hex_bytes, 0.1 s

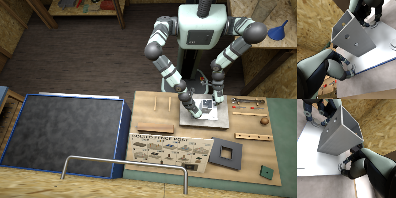R 199 1046 319, -1 100 1, 73 1 -68, 5, tips 4 27 103, 13 53 104, 6 37 54, -8 35 47. L 328 1045 401, -1 100 1, -23 -1 97, 13, tips 11 -21 105, 13 -56 105, 6 -36 60, -9 -34 55. Base. Camera 1136, -8 92 39, 100 9 0

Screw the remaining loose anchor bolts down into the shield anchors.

7FC7FF7F57FB808551FFF8058487DB80C7AF7E28008007F38008007F37FC8037FC8127EC573FFF7FE7AE7F97FF8497F68007FF7EA8007FF7F1800800800
